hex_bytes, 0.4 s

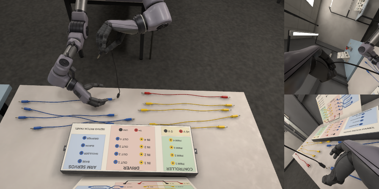R -163 771 594, 82 41 40, 32 26 -91, 67, tips 15 4 124, 24 88 125, 5 84 125, -14 83 122, -36 86 109. L -118 450 550, -53 68 -51, 83 52 -17, 5, tips 15 -35 124, 21 -55 125, 5 -55 125, -11 -49 122, -29 -51 110. Base. Camera 839, 3 79 61, 100 -4 0

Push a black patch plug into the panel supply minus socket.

7288108067F65065E39718008B68057F475180880079980180379980181F75F80780880780B800800800FFF800800800800800800800800800800800800800800800800800800
